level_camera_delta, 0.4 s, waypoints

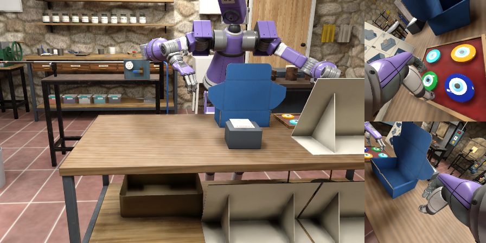R 43 263 1386, 19 98 3, 51 -7 -86, 24, tips 15 27 125, 21 66 125, 4 66 125, -12 67 122. L 621 387 1343, 5 100 -5, 72 0 69, 70, tips 15 -4 124, 24 -89 125, 6 -89 125, -10 -40 66. Base. Camera 416, 0 29 96, 100 -1 0

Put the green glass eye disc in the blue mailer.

R500500500500500500501i500501500m500500500r500500500 L500508500500500500492t500494500i500507500m500506500r500500500 B500500500
